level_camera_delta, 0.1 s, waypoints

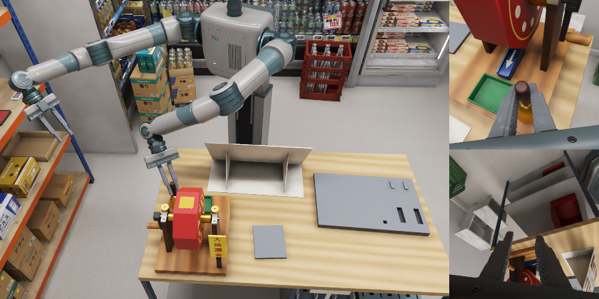R -679 952 1013, 47 82 -33, 63 -5 77, 38. L -231 1090 829, 31 73 -61, -89 1 -45, 19. Base. Camera 1216, -2 72 69, 100 3 0

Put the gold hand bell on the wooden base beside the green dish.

R500500500500500500500 L500506500500501501482 B500500499
